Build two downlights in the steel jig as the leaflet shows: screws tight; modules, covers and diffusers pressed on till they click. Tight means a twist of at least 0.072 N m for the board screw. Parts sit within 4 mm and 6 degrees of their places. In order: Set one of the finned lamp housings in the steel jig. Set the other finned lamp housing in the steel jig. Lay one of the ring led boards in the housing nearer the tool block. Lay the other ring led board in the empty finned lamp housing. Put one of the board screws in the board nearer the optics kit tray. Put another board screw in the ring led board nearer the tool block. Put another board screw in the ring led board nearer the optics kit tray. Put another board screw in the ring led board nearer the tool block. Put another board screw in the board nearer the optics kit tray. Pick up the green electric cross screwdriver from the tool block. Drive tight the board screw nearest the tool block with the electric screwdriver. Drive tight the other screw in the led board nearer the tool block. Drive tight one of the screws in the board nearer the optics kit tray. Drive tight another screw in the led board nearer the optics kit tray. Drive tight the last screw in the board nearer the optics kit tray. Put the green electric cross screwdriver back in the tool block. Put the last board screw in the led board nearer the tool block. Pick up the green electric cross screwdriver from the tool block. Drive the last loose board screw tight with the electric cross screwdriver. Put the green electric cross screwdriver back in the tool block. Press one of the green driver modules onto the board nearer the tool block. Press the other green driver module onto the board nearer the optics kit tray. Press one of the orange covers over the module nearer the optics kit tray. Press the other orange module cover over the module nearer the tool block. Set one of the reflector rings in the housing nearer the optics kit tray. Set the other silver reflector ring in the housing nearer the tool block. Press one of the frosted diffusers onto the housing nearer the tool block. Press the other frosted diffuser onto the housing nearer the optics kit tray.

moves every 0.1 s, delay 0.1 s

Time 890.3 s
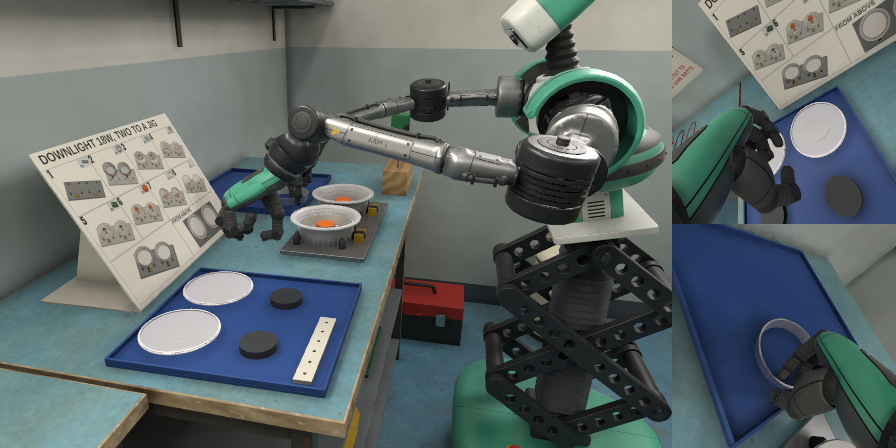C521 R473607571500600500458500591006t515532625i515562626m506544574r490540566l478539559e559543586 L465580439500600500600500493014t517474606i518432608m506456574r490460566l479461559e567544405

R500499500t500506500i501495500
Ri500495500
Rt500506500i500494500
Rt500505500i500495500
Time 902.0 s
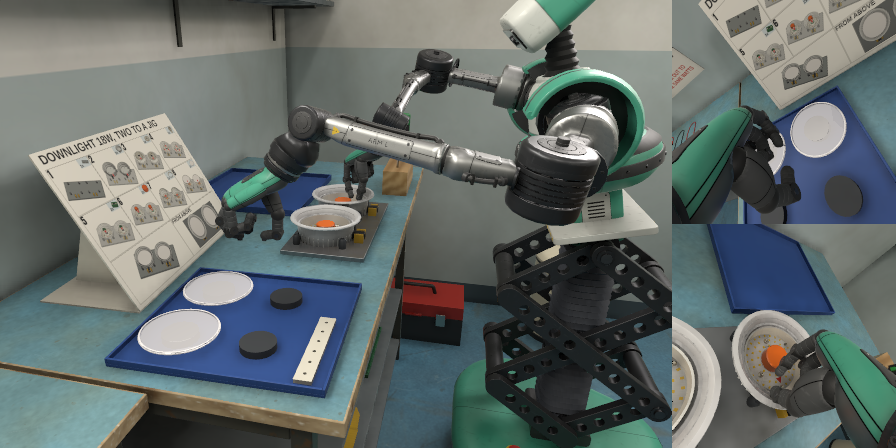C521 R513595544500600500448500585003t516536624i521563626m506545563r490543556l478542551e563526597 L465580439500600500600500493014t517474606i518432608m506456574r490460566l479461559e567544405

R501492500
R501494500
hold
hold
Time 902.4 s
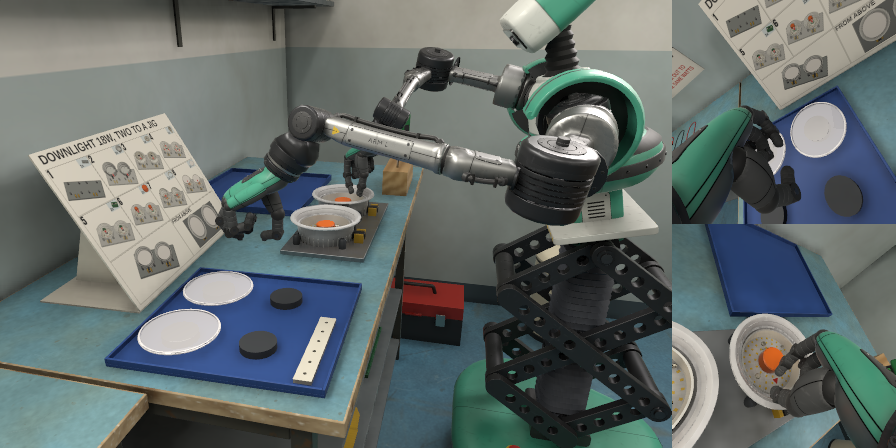C521 R513592544500600500448500585003t516536624i521563626m506545563r490543556l478542551e563525597 L465580439500600500600500493014t517474606i518432608m506456574r490460566l479461559e567544405

hold
R500500498t499490500i495504500m500499512r500497510l501497509
R500500495t499488500i495506500
R500500494i496506500r500498509
R501500494i498503500r500500502l500500502
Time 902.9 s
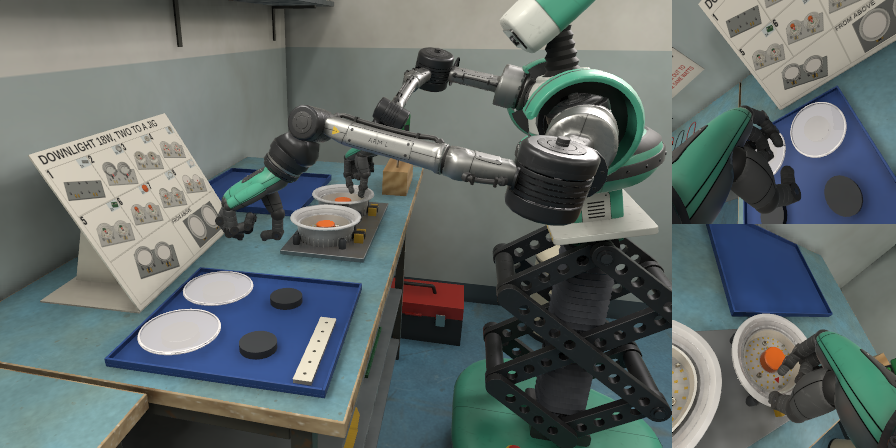C521 R513592543500600500448500585011t515529624i517567626m507543572r490540563l479539557e563525596 L465580439500600500600500493014t517474606i518432608m506456574r490460566l479461559e567544405

R501500495r500500501
R500500495
R500499496
R500500497
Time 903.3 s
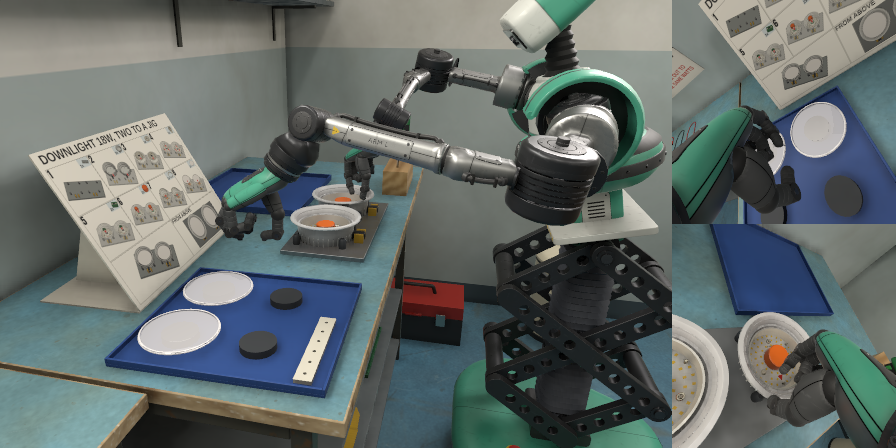C521 R513592541500600500448500585018t515524624i515570626m506544575r490540566l479539559e562525595 L465580439500600500600500493014t517474606i518432608m506456574r490460566l479461559e567544405

R500502498
R500506499
R501508500
R501508500
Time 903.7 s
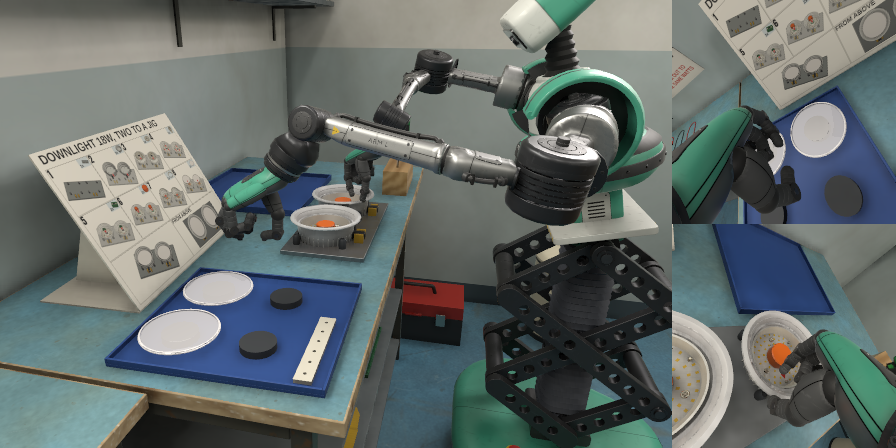C521 R513594540500600500448500585018t515524624i515570626m506544575r490540566l479539559e562526594 L465580439500600500600500493014t517474606i518432608m506456574r490460566l479461559e567544405

R500507500
R500505501
hold
hold
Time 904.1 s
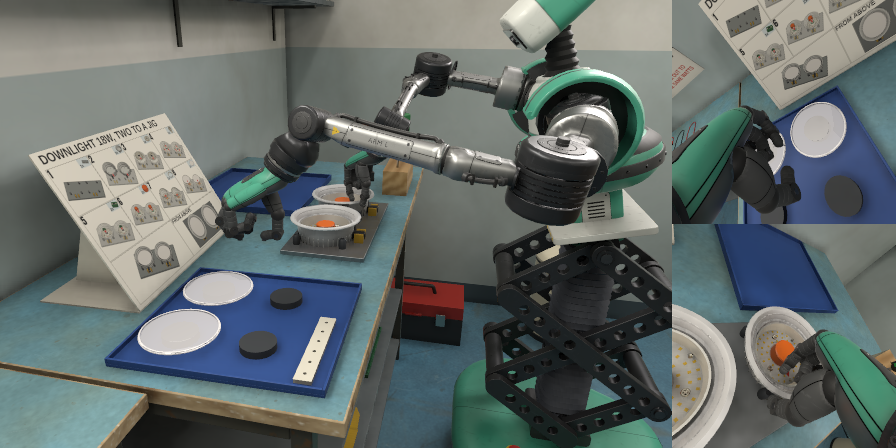C521 R513597540500600500448500585018t515524624i515570626m506544575r490540566l479539559e562528593 L465580439500600500600500493014t517474606i518432608m506456574r490460566l479461559e567544405

R500500500
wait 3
R499499501
R499499502
R499499502
R500500502
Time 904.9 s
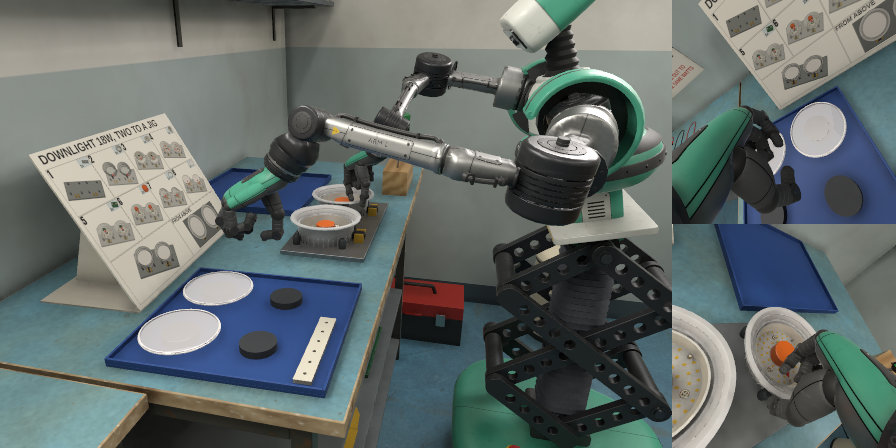C521 R513597541500600500448500585019t515523624i515570626m506544575r490540566l479539559e562528594 L465580439500600500600500493014t517474606i518432608m506456574r490460566l479461559e567544405

R499499502
Rt500502500
hold
hold
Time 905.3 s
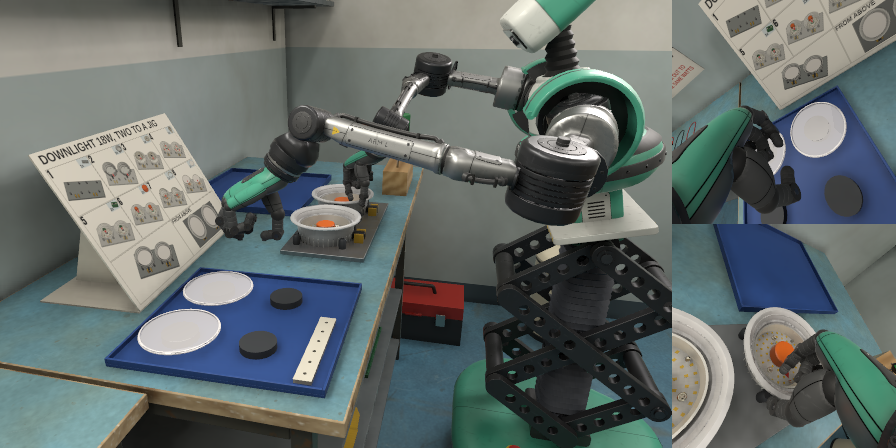C521 R512597541500600500448500585019t515523625i515570626m506544575r490540566l479539559e562528594 L465580439500600500600500493014t517474606i518432608m506456574r490460566l479461559e567544405

R501500499
R502499498
R502495498t500502499
R501491499e502492501
R500493500t500499500
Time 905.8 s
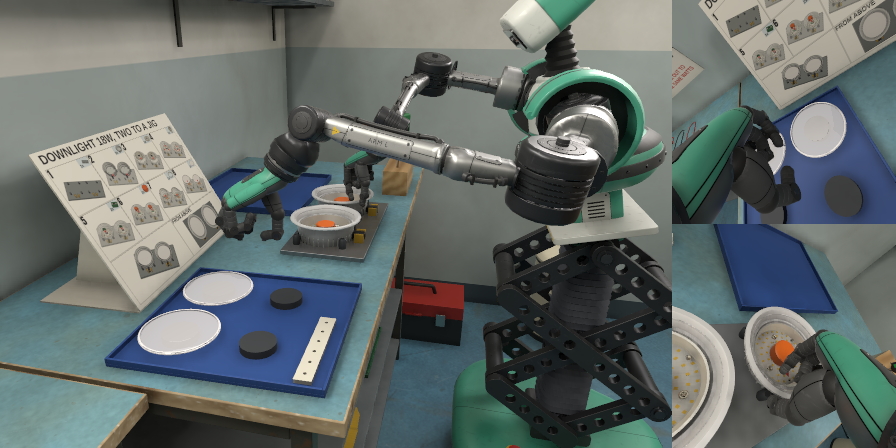C521 R513596541500600500448500585018t515524625i515570626m506544575r490540566l479539559e562527594 L465580439500600500600500493014t517474606i518432608m506456574r490460566l479461559e567544405

hold
hold
hold
Lt500505505i499493504m500499505r500500501
Lt500521514i499473508m499490522r499499515l500501506
